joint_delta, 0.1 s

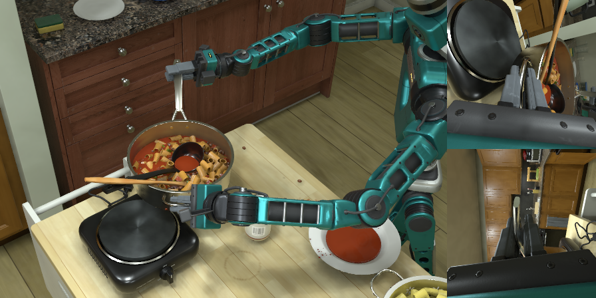R joints 79 5 -81 54 -26 -19 0, 740 83 259, 86 50 7, 17 -14 -98, 13. L joints 61 55 -27 50 -84 67 3, 639 492 193, 74 -42 -52, 9 -71 70, 11. Torso joints 249. Camera 417 1428 1241, 9 -73 -67, -99 -15 2

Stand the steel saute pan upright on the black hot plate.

R467458573421394550538487 L543461488428489502458489 T501
